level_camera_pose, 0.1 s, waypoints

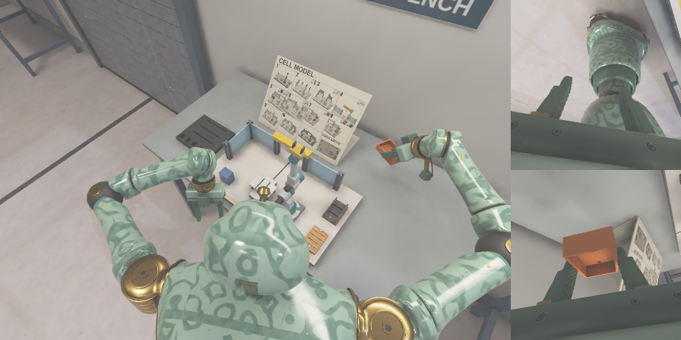R 418 766 591, -22 81 55, -92 1 -39, 53. L -202 811 389, -2 92 -40, 100 0 -4, 64. Base. Camera 909, -6 82 57, 100 7 0
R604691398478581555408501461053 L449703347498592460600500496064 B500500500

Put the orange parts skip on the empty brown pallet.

R587691384457581540432499427042 L449703347498592462600500496064
